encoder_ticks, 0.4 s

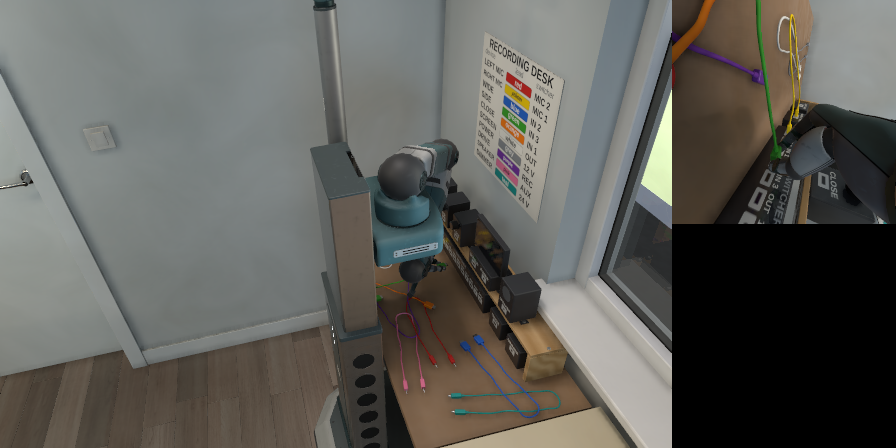R joints -51 103 127 -112 -66, 246 191 57, 80 11 -59, -13 99 1, 7, tips 13 30 125, 15 60 127, 7 45 62. Torso joints 804. Base. Camera -257 -997 1219, 11 79 -60, 97 -21 -9
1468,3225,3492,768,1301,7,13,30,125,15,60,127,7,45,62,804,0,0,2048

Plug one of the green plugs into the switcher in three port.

1514,3215,3458,811,1299,0,14,42,122,18,46,122,7,45,62,804,0,0,2048
